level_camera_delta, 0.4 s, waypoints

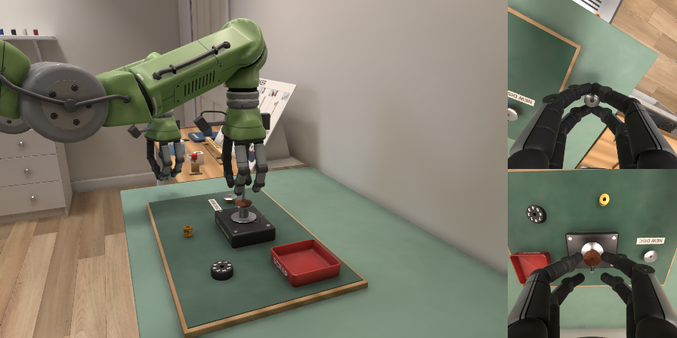R -20 249 658, 0 100 0, -38 0 92, 25, tips 18 -21 147, 18 21 146, -18 21 146, -18 -21 146. L -226 306 879, 0 100 0, -74 0 68, 0, tips 19 4 146, 18 -7 146, -18 -7 146, -18 4 146. Base. Camera 369, 0 32 95, 100 0 0

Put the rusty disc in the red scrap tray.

R500526500500500500501t500500500i500500500m500500500r500500500 L500500500t500491495i500514493m500513494r500486493 B500500500
